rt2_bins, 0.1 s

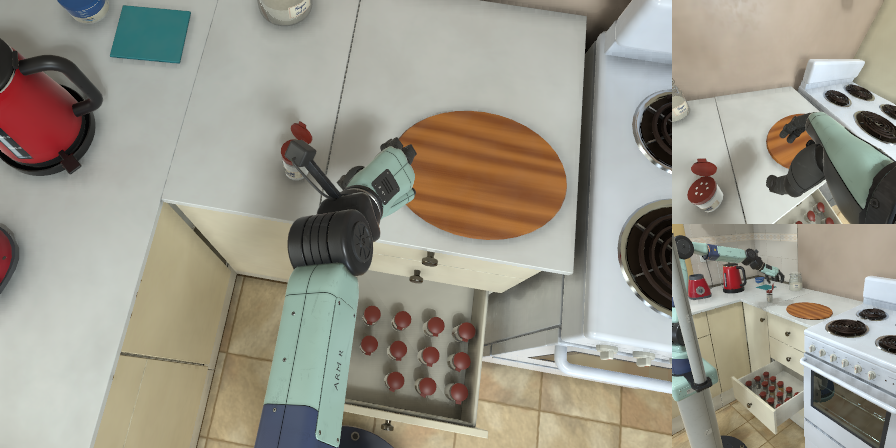R 87 -669 1081, 24 -40 -88, -73 -67 11, 61, tips 15 9 124, 24 85 125, 6 85 125, -10 40 66, -21 39 60. Camera 79 -357 1819, 5 -28 -96, -98 -18 0

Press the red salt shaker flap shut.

0 134 119 126 130 125 115 93 128 128 128 128 128 128 128 128 128 128 128 128 128 128 128
